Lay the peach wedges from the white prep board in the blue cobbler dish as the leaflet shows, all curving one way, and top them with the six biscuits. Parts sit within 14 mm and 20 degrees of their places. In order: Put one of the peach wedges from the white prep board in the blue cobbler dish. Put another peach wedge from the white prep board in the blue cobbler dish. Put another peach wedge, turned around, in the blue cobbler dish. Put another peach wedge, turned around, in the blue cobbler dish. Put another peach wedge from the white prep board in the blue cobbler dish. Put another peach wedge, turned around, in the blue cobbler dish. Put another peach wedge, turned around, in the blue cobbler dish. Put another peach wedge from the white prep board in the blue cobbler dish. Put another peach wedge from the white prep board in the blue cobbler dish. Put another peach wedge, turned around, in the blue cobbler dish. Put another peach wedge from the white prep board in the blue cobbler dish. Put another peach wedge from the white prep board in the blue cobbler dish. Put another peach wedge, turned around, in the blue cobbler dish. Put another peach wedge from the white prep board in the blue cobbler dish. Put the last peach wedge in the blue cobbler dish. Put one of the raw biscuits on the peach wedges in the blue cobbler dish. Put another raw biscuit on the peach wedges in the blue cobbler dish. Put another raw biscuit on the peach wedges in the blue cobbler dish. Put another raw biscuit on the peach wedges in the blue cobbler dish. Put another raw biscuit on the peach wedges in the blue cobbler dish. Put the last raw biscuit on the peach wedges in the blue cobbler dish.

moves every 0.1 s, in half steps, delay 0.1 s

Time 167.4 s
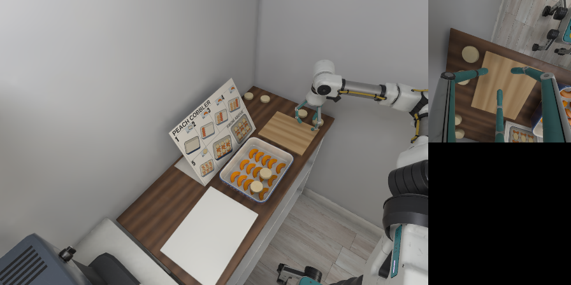C551 R604730460503600504426505433063t500462699i533519699m468519699e681666409

R586532585505486496500
R558540554
R531534528504494499500
hold
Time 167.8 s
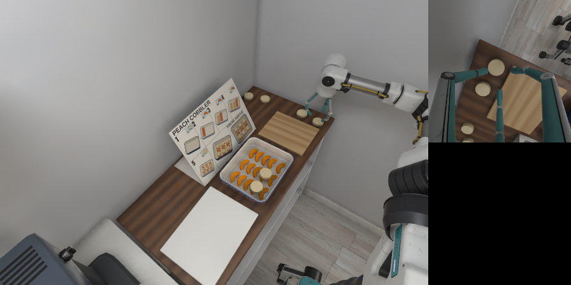C551 R619734475505600506432507427063t500462699i533519699m468519699e683668407

R504508501
hold
hold
hold
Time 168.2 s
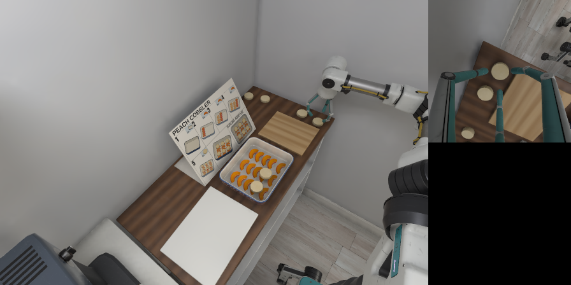C551 R621737477505600507433508426063t500462699i533519699m468519699e684668407

R501512498t500498500i502501500m498501500
R504526499
R506540500
R506546500
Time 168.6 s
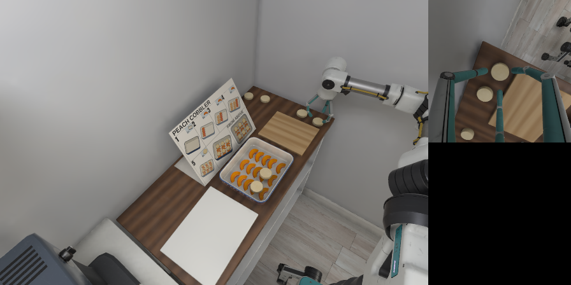C551 R621739477505600507433509427065t500461699i534519699m466520699e684668407

R506544498
R506536498
R503526497
R503518497
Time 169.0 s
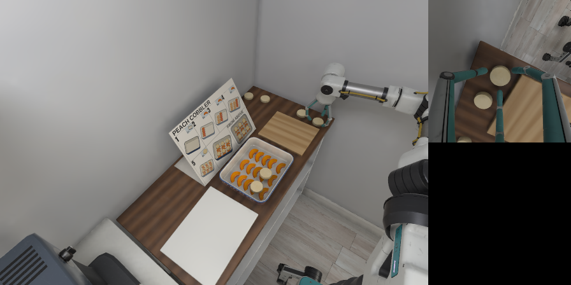C551 R622746477505600507433509426066t500460699i534519699m466520699e684667407

hold
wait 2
Rt500502500i498499500m502498500
Rt500504500i496498500m504497500
hold
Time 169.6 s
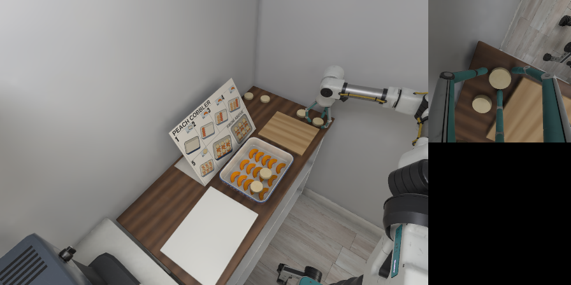C551 R622749477505600507433509427066t500461699i534519699m466520699e684667407

Rt500504500i496498500m504498500
Rt500504500i496498500m504498500
Ri496498500m504498500
Rt500504500i496498500m504498500
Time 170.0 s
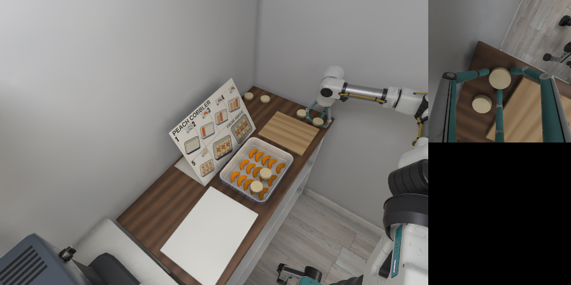C551 R622749477505600507433509427056t500466699i530517699m471517699e684667407

Rt500504500i496498500m504498500
Ri500501500m500501500
Rt500501500i496498499m504498499
Rt500505499i491495498m509494498
Rt500509498i485491496m515491496
R499494496t500510497
R499478496
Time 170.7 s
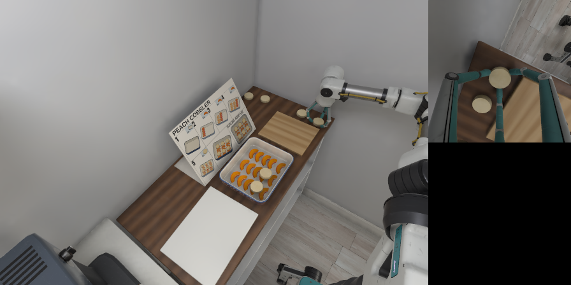C551 R622749477505600507433509427048t500469699i527515699m474515699e684667407

R495456491e498506501
R476422474t500509498e495504504
R454396449499500498500e490502507
R422400421
